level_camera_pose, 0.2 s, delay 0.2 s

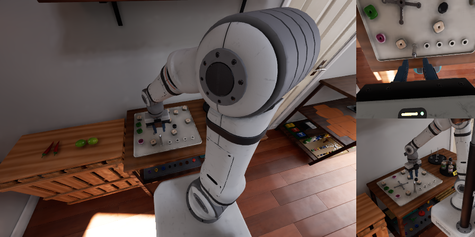R -97 509 376, 0 100 0, 98 -1 22, 32. Base. Camera 1527, 0 74 67, 100 0 0
R476627344500600500598499522032 B500500500

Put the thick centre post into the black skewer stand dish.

R475629344500600500598500522032
